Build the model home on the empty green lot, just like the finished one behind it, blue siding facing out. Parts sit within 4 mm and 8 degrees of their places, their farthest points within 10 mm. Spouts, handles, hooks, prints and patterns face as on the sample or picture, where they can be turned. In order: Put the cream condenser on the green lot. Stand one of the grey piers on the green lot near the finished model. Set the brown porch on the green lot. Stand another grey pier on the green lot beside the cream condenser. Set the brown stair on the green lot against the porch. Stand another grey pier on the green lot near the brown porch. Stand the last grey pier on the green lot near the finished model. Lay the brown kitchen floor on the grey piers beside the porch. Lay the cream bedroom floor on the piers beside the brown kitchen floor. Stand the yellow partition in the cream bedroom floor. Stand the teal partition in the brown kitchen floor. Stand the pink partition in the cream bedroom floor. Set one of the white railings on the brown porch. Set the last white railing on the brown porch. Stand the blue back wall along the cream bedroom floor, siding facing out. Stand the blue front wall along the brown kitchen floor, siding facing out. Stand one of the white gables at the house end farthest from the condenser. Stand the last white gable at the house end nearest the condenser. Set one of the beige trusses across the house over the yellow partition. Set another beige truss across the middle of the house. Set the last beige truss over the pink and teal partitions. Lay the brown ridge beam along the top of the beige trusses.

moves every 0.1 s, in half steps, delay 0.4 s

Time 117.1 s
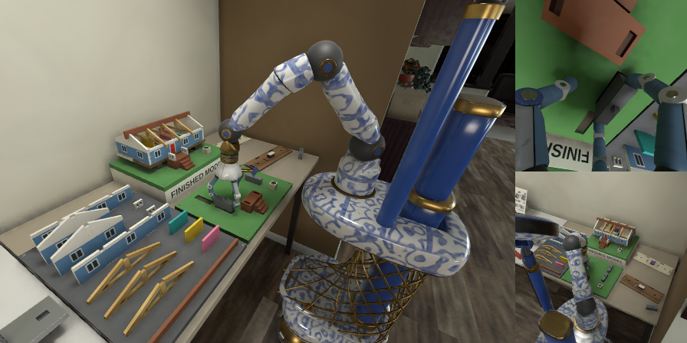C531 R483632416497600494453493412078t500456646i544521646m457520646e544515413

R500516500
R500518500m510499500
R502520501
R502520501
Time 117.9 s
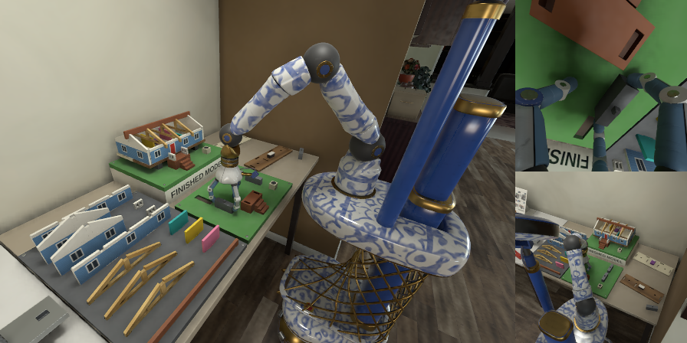C531 R482635416496600493453492412077t500456646i544521646m458520645e543516413

hold
R500508500m509498500
R500502500t500497501i494500501m506500501
R502502501t500491500i500504501m498505501
R502502501t500488500i505507501m493508501e499504487
Rt500490500i506507500m492508500e499504487
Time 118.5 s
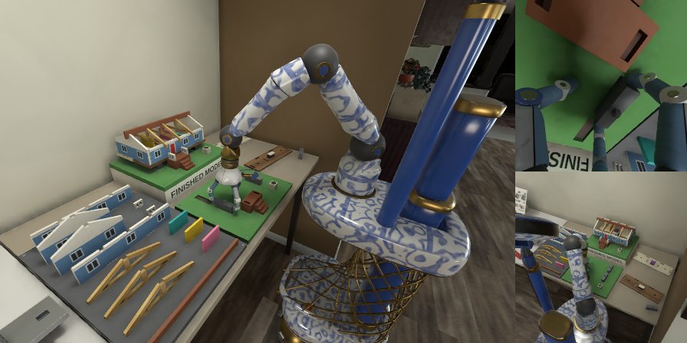C531 R482636416497600493453492412077t500456646i544521646m458520645e542517413

Rt500494500i506506500m494507500
Ri503502500m497503500
R499496502t500498500
R500470500
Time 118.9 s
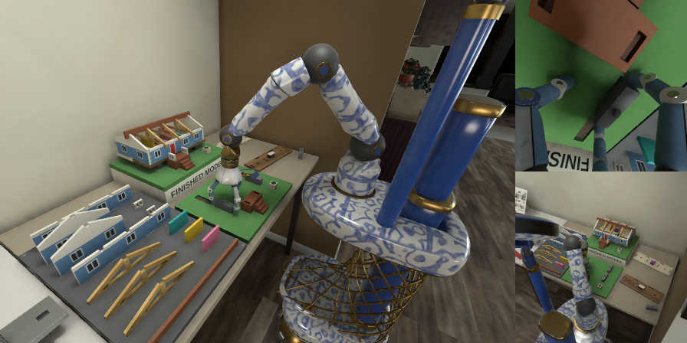C531 R483636417497600493453493412087t500448646i545524647m455523646e542517413

R501442502500502500500
R512428516500506500500m501500500
R525432536501510498500
R544452560501518498500
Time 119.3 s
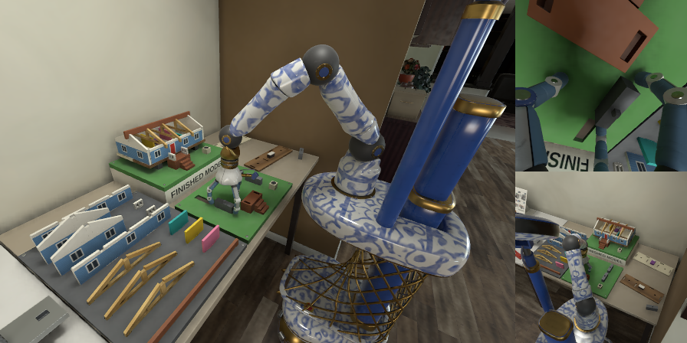C531 R483636416497600494453493412100t500442647i551529647m449529647e542517412

R558476578501526498500
R562490585501530498500
R563494588501532498500
R563496588501532496500e529482524
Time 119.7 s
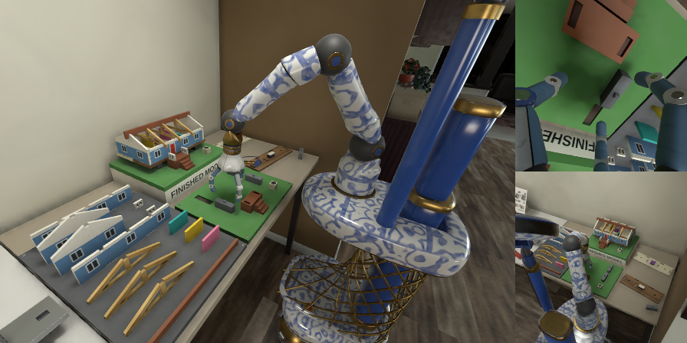C531 R485623420497600494449493414101t500442647i551529647m450529647e550510414

R565496588501532496500e525486523
R564498586501528496500e520488524
R564500586501528498500
R562502585501526498500
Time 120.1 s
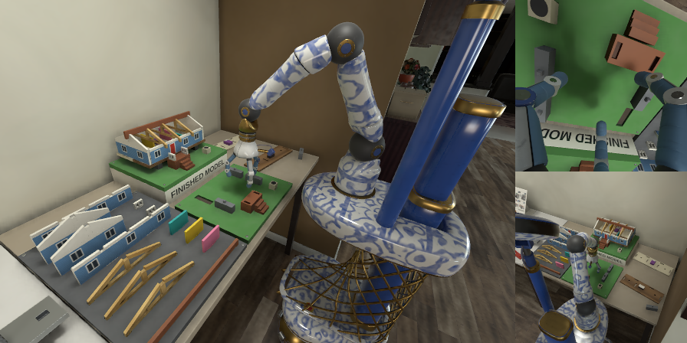C531 R498619437496600494433493426101t500442647i551529647m450529647e558504422

R563500588501526498500
R561502587501526496500
R564504586503526497500
R564504586503526497500
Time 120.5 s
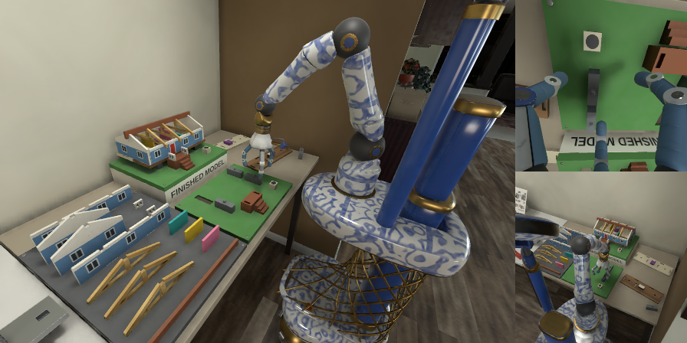C531 R511619456497600495418494443101t500442647i551529647m450529647e564501427

R564502586501526498500e491506526
R561504587501524498500
R561506587503526497500
R563506588503526497500
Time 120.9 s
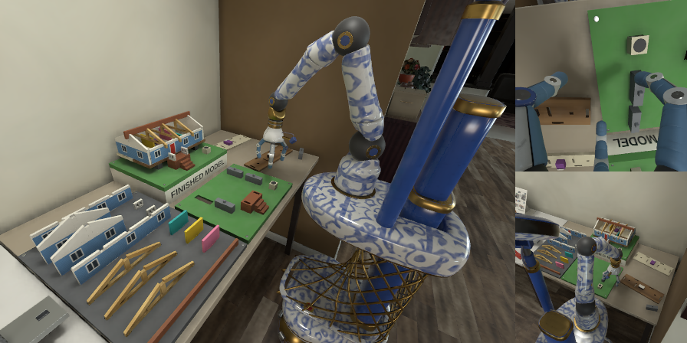C531 R525619475497600496409496460101t500442647i551529647m450529647e566500434

R564506586503528497500
R564508586502528499500
R563510588502530499500
R563510588503530497500e481530555
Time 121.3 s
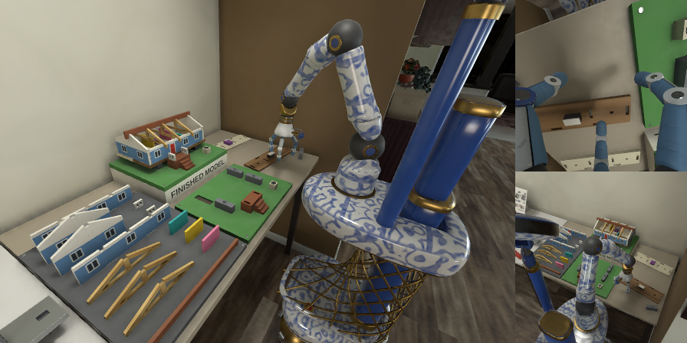C531 R538620493498600496403497478101t500442647i551529647m450529647e564502441

R562512585503530497500e480534557
R560514583502526499500e488534561
R559516580502524499500
R547518565502518499500
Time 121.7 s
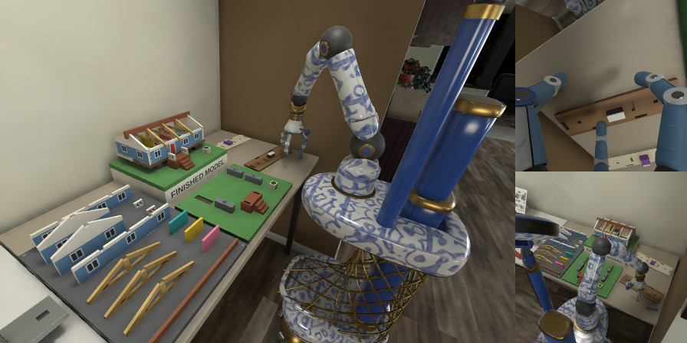C531 R551622512498600498400498498101t500442647i551529647m450529647e561506453

R533518546502510499500
R518512524502504499500
R508504508
hold
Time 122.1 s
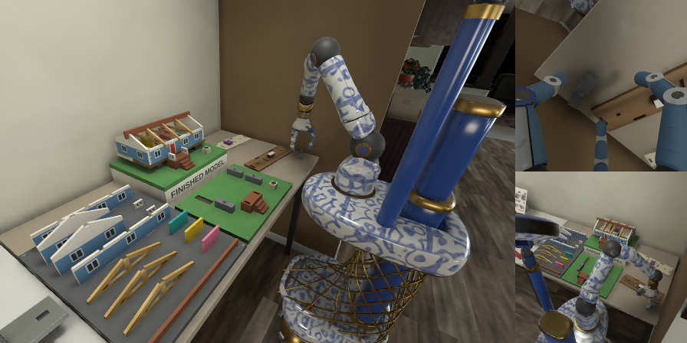C531 R564625530499600498402500518101t500442647i551529647m450529647e558514466

hold
R498512501502502501500t500503500i498499500m502498500
R497526503t500508500i493496500m507495500
R498534501t500512500i490494500m510494500
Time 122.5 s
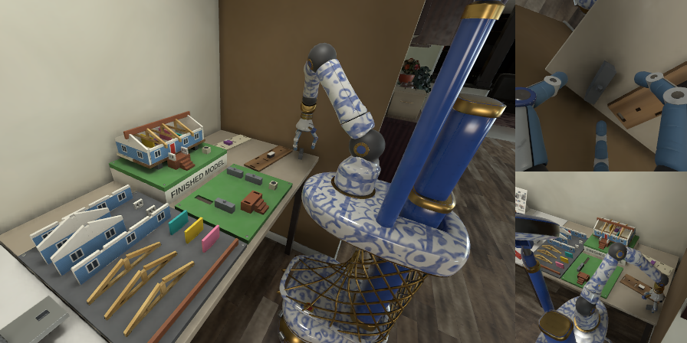C531 R569628536500600499403500523101t500442647i551529647m450529647e558517472

R500536500i490494500m510494500
R501532498t500506500i490494500m510494500
R500524500t500507500i490494500m510494500
R500512500t500511500i489494500m510494500
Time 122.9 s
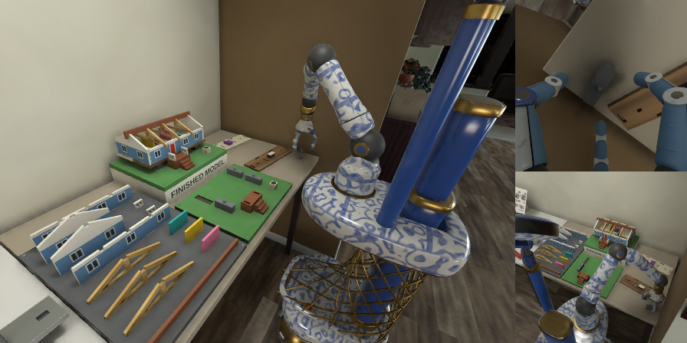C531 R569630537500600500403500524095t500445647i549528647m452528647e558518473

Rt500512500i490494500m510494500
Rt500511500i495497500m505498500
R500500500t500505500i496498500m504498500
Ri497499499m503499499
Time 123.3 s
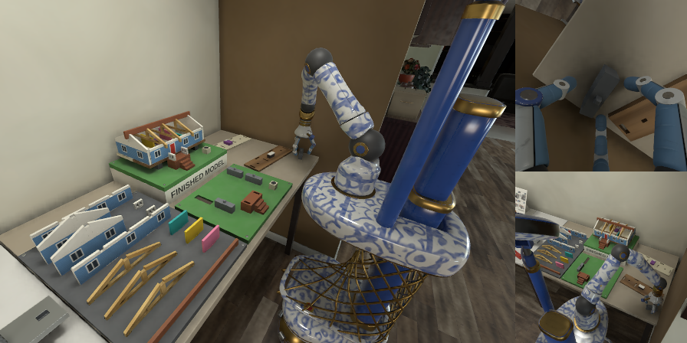C531 R569637537500600500403500524070t500455647i537521647m464521647e557521476

Rt500502500i498499500m502499500
Rt500508500i494497500m506496500
Rt500512500i490494500m509494500
Rt500512500i490494500m510494500
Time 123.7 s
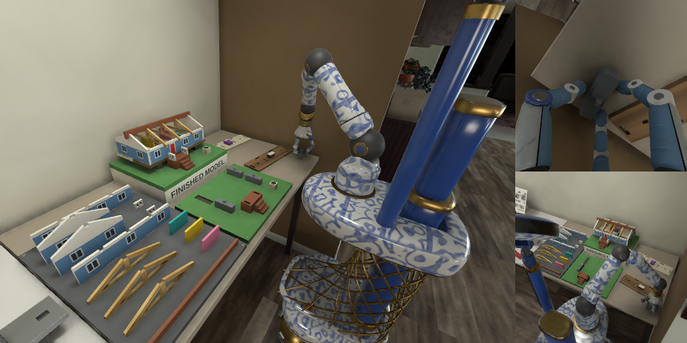C531 R569637537500600500403500524048t500468647i528516647m472516647e557522476

Rt500504499i496498499m503498499
Rt500508495i489494494m511494494
Rt500516491i480488487m521487487
Rt500521488i475484483m525485483
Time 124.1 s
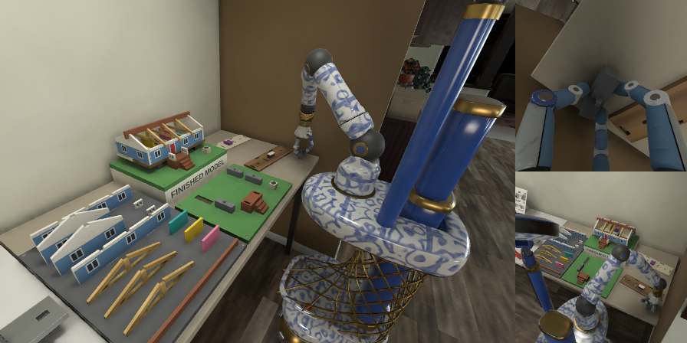C531 R569638537500600500403500524035t500475647i522513647m478513647e557522476

Rt500521489i479485486m520486486
Rt500522489i481486487m520485486
Rt500521490m516485488
hold
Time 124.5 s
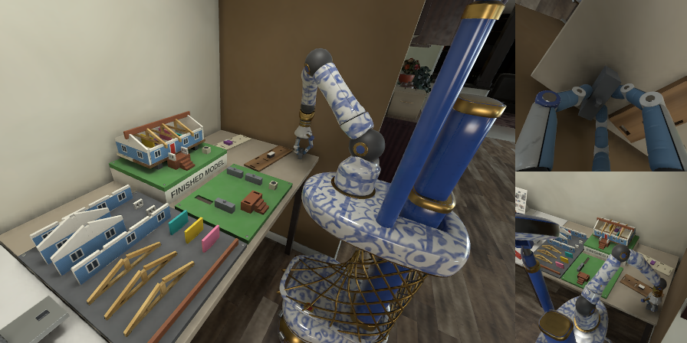C531 R569638537500600500403500524025t500478646i516511645m484511645e557522476

hold
R492478492500498500500e497488481
R479456480500494500500e496474462
R460444458500488500500e497460441
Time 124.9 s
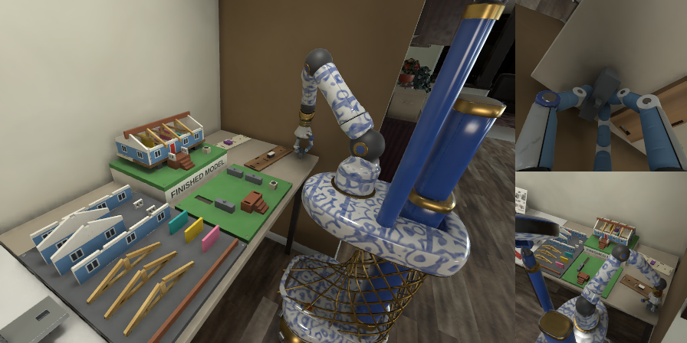C531 R569638537500600500403500524016t500479645i508511642m492511642e557522476

R444446441500480500500e499454427
R432454430502474501500e501456421
R427462426501472498500
R424470423501470498500
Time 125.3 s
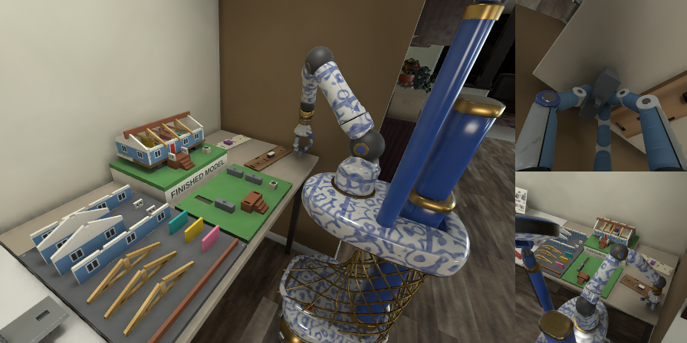C531 R566632534500600500402500521016t500479646i508511642m492511642e557517469

R422476421501470498500
R423480419500470500500
R422484421498472499500
R422486421499474498500e500492448
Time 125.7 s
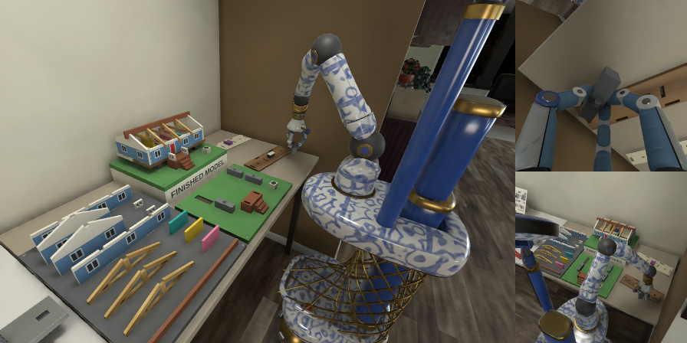C531 R551622519500600502400500502016t500479646i508511642m492511642e557508453

R420488420501474498500e495494449
R421490418500474500500e496496455
R421494418500474500500
R421496418500474500500
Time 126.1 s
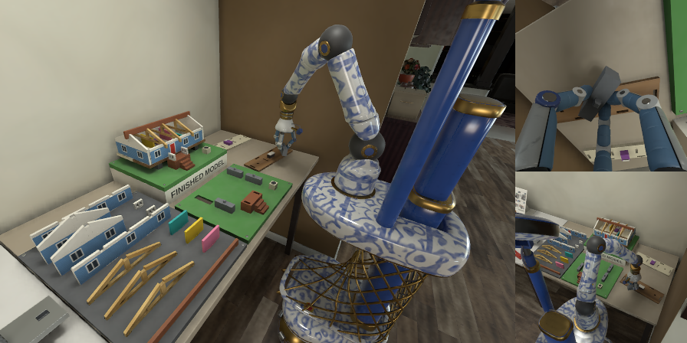C531 R537619504501600502401501483016t500479646i508511642m492511642e559505444

R421496418501474498500
R420498420499474498500
R420500420498474499500
R422504421500476500500e474520466
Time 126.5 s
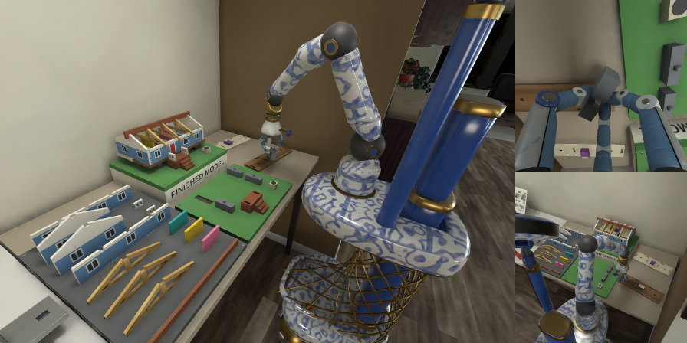C531 R520617487501600504406503465016t500479646i507511642m492511642e558504433

R421504418500474500500e469524462
R421506418501474498500
R422508421500474500500
R422512421500472500500
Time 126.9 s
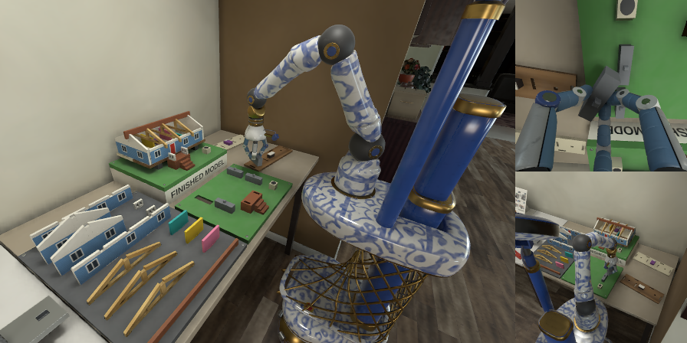C531 R503616469503600504415504448016t500479646i507511642m492511642e554506427

R421516418499470498500
R421520418499470498500e457548469
R424524421500472500500
R425530424500474500500
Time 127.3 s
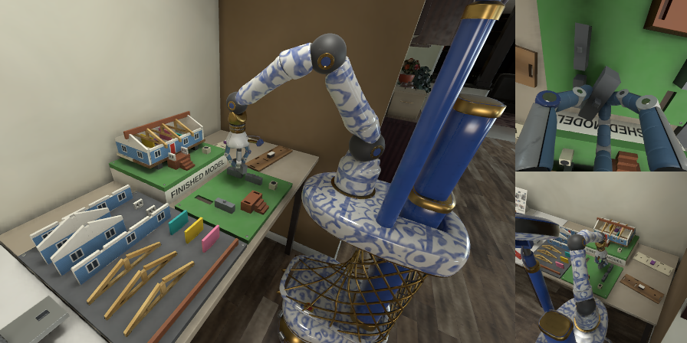C531 R487618452503600505426506433016t500479646i507511642m492511642e547512419

R432538430498478499500
R446544446498484499500
R466542466499492502500
R483526485
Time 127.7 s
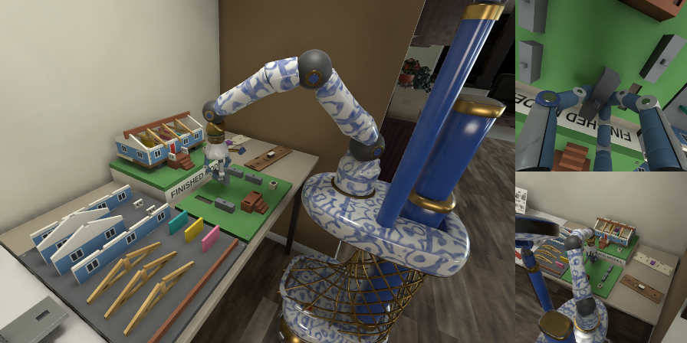C531 R470622435504600506442507419016t500479646i507511642m492511642e538522413

hold
hold
hold
hold
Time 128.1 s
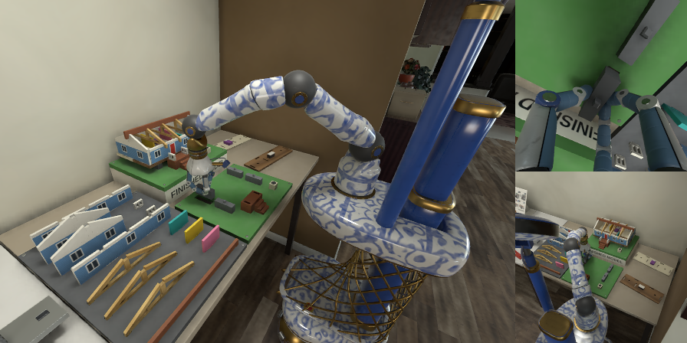C531 R459630423504600506453508412016t500479646i507511642m492511642e529534410

hold
R500502500i487485489m513485489
R498504499502500499500
R498508499502502499500
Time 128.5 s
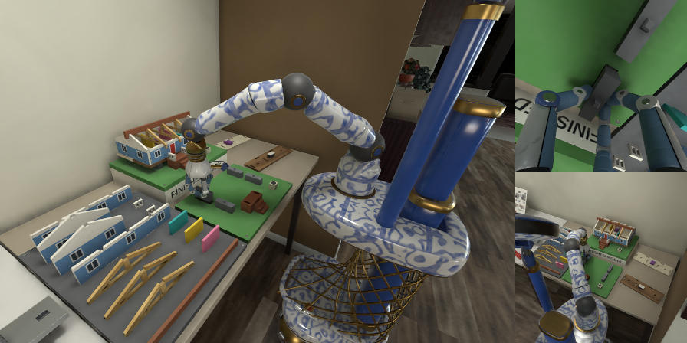C531 R458632422503600506452507412016t500479646i507511642m492511642e529534410

R498508499
R500510500
R500510500
R500512500
R500512500
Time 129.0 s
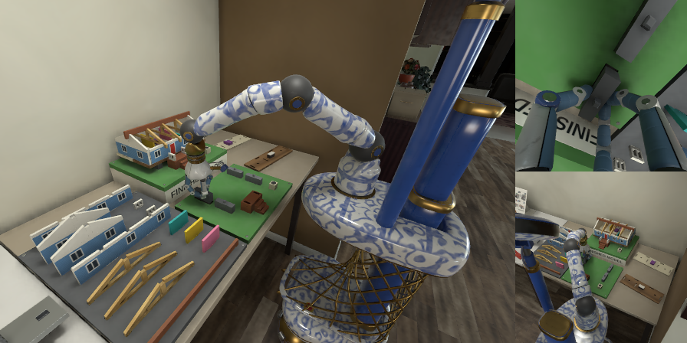C531 R458633422504600507452508413016t500479646i507511642m492511642e528536409

R499516502
R499518502
R499520502i486486489m512486490
R498524501
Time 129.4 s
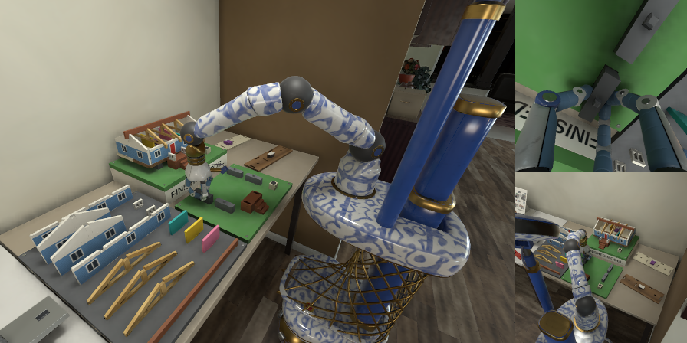C531 R458634422504600507452508413015t500479646i508510642m493510641e528536409

R498528501
R498530501
R498530501
hold
